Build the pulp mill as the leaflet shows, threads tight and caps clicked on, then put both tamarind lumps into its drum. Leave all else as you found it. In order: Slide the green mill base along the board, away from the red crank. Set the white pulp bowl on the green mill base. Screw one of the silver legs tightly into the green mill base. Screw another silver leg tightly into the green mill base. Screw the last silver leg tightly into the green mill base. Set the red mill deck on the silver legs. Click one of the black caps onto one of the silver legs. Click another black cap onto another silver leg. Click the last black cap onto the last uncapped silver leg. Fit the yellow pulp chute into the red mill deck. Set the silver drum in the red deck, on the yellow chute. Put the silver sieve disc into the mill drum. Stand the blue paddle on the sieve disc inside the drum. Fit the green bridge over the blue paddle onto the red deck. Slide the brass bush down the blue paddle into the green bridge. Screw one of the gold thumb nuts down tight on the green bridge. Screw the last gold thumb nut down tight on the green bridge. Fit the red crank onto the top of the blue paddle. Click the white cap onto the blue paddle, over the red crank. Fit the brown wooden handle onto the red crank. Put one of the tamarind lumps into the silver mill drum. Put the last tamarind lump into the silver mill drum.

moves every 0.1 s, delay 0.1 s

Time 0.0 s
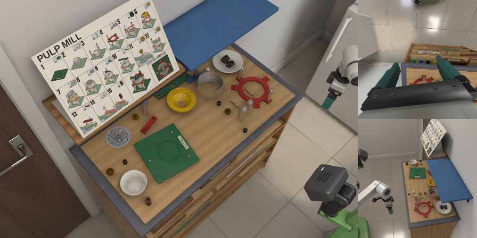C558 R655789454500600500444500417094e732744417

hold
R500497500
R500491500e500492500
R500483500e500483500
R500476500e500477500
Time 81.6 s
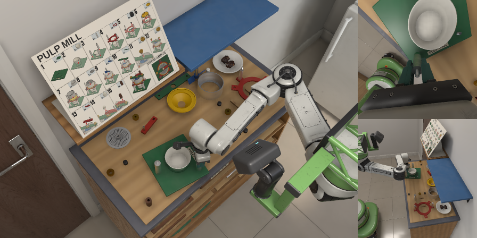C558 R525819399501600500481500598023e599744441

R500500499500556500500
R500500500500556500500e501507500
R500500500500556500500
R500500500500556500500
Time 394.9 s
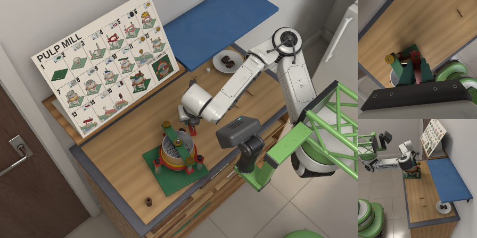C558 R514781422495596526597499523021e591715454

R481490453499479500500e469496489
R492496463499484500500
R498500474500490500500
R501501487
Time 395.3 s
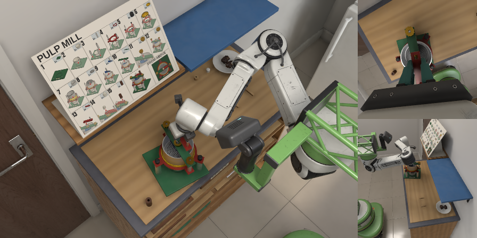C558 R507777405488597523588499548021e577713450

hold
R501499500499500500500
R500499500
hold
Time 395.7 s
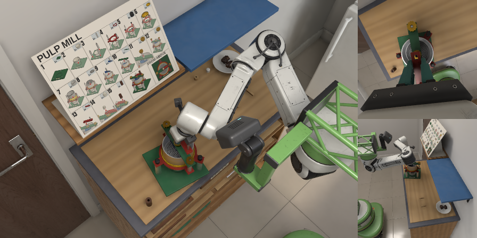C558 R507777403487597523587500550021e575713449

R500500500
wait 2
R500501500
R500503500501499500500
R500505499
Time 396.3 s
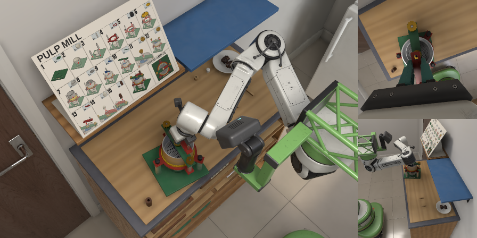C558 R507778403487597522587500550021e575713449

R500505499
R500505499
R501505500
R501506500501500499500
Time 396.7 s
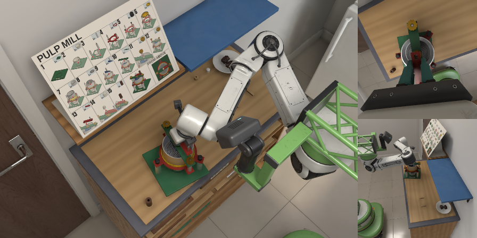C558 R507780402487596523586499551021e574714449

R500506500
R499505500500500500500
R500505500
R501506500
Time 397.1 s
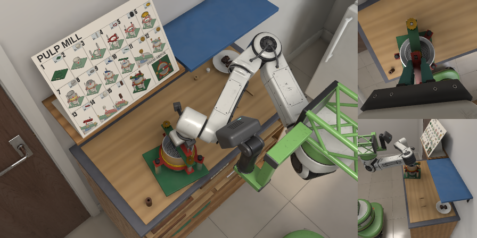C558 R507783402488596524586498551021e573716450

R500506500
R500505500
R500505500
R500505500
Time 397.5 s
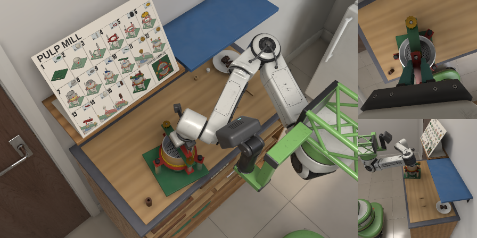C558 R507785402488596524586499551021e573718450

R500505499
R500503499
hold
hold
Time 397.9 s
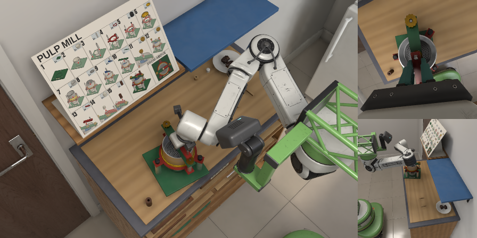C558 R506787402487596524586499551021e573719450

R501501500
R501501500500500499511
hold
hold
hold
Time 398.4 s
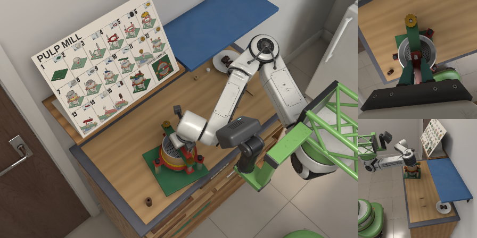C558 R507787402488596524586498551021e572719450

hold
R500500500
R500499500
hold
hold
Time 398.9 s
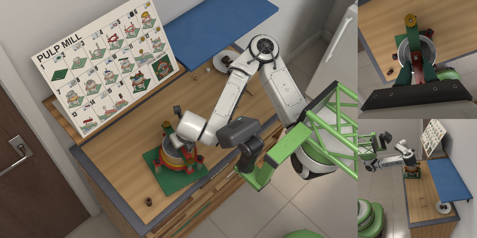C558 R507787402488596524586498551032e572719450

hold
R500499500
R501496499e502495500
R502492498e503491499
R503489499499502500500
R505487501498505499503
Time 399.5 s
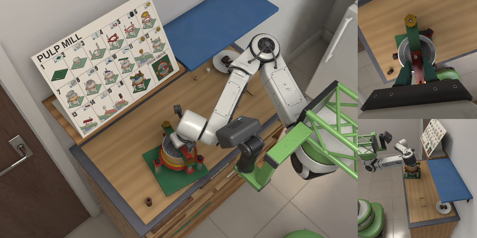C558 R507786402488596524586498551032e573717450

R511485506497508499500
R518484512496512498500
R526486519494517497500
R532491525492521497500e543497511
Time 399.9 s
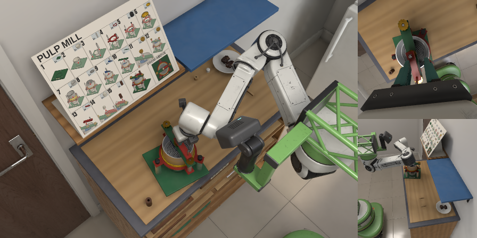C558 R512780404492597521591499541035e579714451

R535499529490524498500e551503513
R535506532489526498500e554510512
R532512533489527499500e553516510
R530516534489528500500e554519507
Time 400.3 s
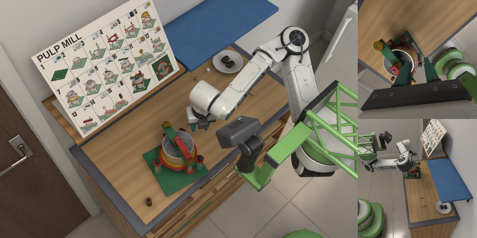C558 R525779416500600509600499508035e599715456

R527519534489528502500e553522504
R524521536489527503500e552525501
R522523538489527504500e551528498
R520524539490527504500e548527495
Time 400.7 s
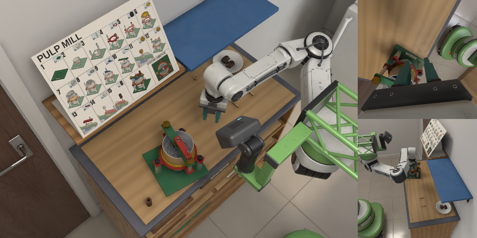C558 R537786430498600492595500468035e621724457

R519525542491528505500
R516526544492528507500
R514528548492527508500
R512529551493527508500e531531489
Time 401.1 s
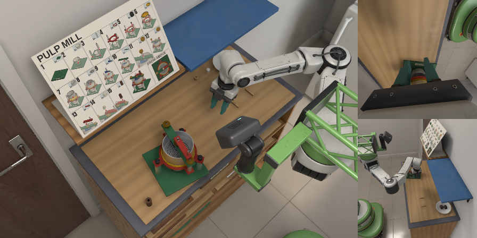C558 R545797448484597482575500433035e640737454

R510529554494527509500e523530489
R508528557495526509500e518530490
R505527560496525509500e509530493
R502526561498524509500e501529496
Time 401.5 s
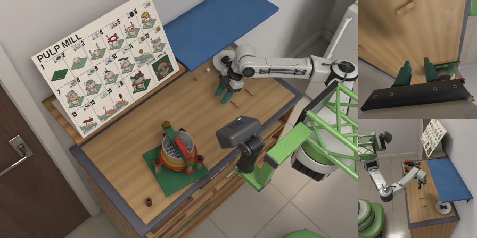C558 R549808467467593481548499412035e651751449

R499525562499521509500e494527499
R497523563500519508500e486524503
R493520564500517507500e477520507
R490518564500515506500e469515510
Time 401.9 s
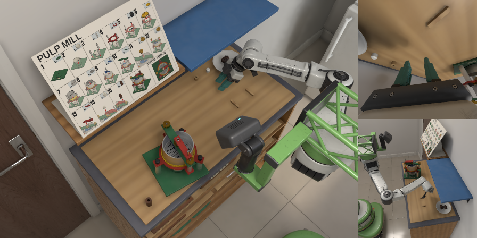C558 R551820496450586492514499401035e649762449

R488514561501512505500
R486511555501509503500
R486507543501505502500
R488504528501502501500
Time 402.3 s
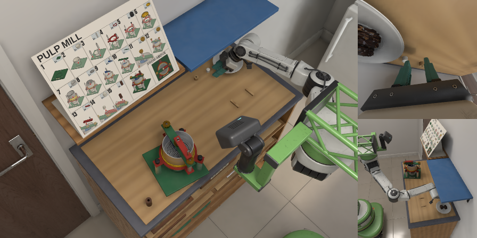C558 R548827519443582501497499400035e634768454

R492500514
hold
hold
hold
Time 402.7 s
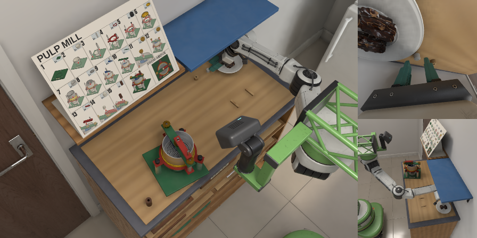C558 R544829529442582503494499400035e625768456

R500499500
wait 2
R496504500
R492509500500501500500
R489512500
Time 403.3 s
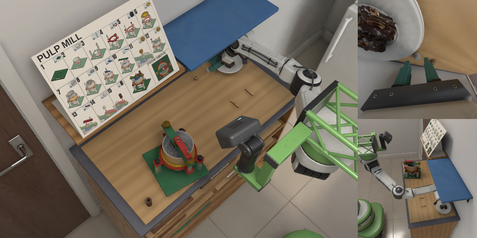C558 R544829529442582504494500400035e624768456

R491512500e489501502
R493509500e492500501
R496506500e495501500
Re498503499
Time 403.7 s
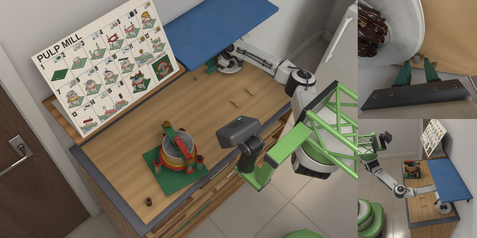C558 R540834529443582504493500400035e620769456

hold
hold
R500499500500500499465
hold
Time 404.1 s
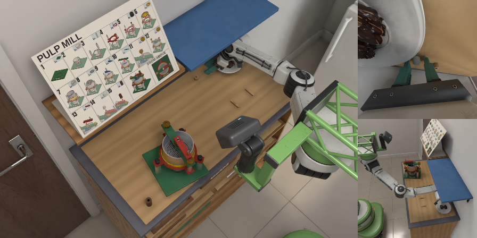C558 R539835529442582504493500400035e619770456

hold
hold
hold
hold
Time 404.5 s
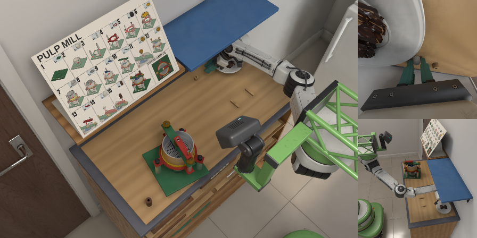C558 R539834529443582504493500400018e619770456

hold
hold
R500497498
R499494496
R498491489
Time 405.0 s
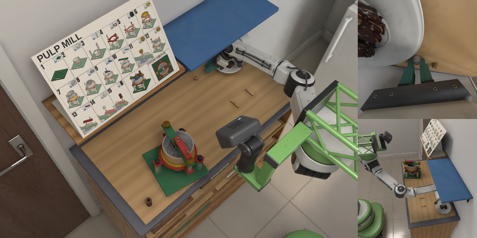C558 R539834529443582504493500400018e619770456

R496490480
R494487467
R492484456e533494494
R491481448500499501500e534491493
